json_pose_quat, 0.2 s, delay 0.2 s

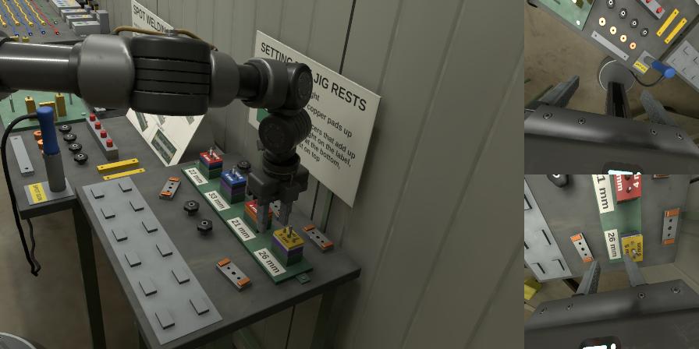R 488 -629 118, 0 0 -100, 95 -30 0, 42. L 352 161 349, 0 0 -100, 0 -100 0, 110. Base. Camera -126 -1008 683, 70 48 -53, 61 -79 10
{"right": {"position": [0.488, -0.629, 0.118], "rotation": [0.003, 0.805, 0.593, 0.000], "gripper": 0.042}, "left": {"position": [0.352, 0.161, 0.349], "rotation": [0.000, 1.000, 0.000, -0.001], "gripper": 0.110}, "base": [0.000, 0.000, 0.000]}

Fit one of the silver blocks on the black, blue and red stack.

{"right": {"position": [0.423, -0.603, 0.065], "rotation": [0.001, 0.781, 0.624, 0.000]}, "left": {"position": [0.352, 0.160, 0.349], "rotation": [0.000, 1.000, 0.000, 0.000]}}
